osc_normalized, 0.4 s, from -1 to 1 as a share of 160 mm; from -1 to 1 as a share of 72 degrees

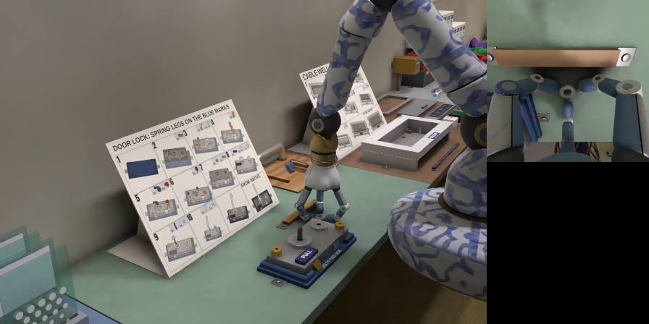R 410 -42 820, 1 -1 -100, -64 -77 0, 36, tips 0 -26 132, 23 13 133, -23 13 133. Base. Camera 68 1091 1426, 41 -84 -36, -90 -43 -2

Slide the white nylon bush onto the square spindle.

[0.000, 0.000, 0.000, 0.000, 0.000, 0.000, 0.69, 0.000, 0.040, 0.001, -0.046, -0.027, -0.001, 0.042, -0.024, 0.001, 0.000, 0.000, 0.000]
